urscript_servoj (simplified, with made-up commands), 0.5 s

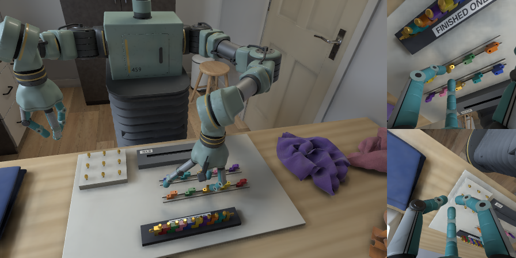R joints 104 57 -82 115 -122 131 104, 418 -286 165, 0 0 -100, 1 100 0, 18, tips 0 -17 146, 14 9 146, -14 9 146. L joints 96 19 -96 74 -117 106 -69, 582 96 60, 0 0 -100, -1 -100 0, 86, tips 0 111 126, 18 -10 147, -18 -10 147. Torso joints 244. Base. Camera 987 -84 584, -75 24 -62, 26 96 6
right: servoj([1.8119, 0.9888, -1.4311, 2.0117, -2.1361, 2.2902, 1.8102])
right: rq_move(223)
right: set_thumb([0.000, -0.017, 0.146])
right: set_index([0.014, 0.009, 0.146])
right: set_middle([-0.014, 0.009, 0.146])
left: servoj([1.6818, 0.3304, -1.6762, 1.3002, -2.0457, 1.8542, -1.2068])
left: rq_move(101)
left: set_thumb([0.000, 0.111, 0.126])
left: set_index([0.018, -0.010, 0.147])
left: set_middle([-0.018, -0.010, 0.147])
set_torso([0.244])
set_base([0.000, 0.000, 0.0000])

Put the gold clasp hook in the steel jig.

right: rq_move(222)
right: set_thumb([0.000, -0.018, 0.146])
right: set_index([0.015, 0.009, 0.146])
right: set_middle([-0.015, 0.009, 0.146])
left: servoj([1.6457, 0.3306, -1.6826, 1.3007, -2.0574, 1.8172, -1.2006])
left: set_thumb([0.000, 0.113, 0.125])
set_base([0.000, 0.000, 0.0002])
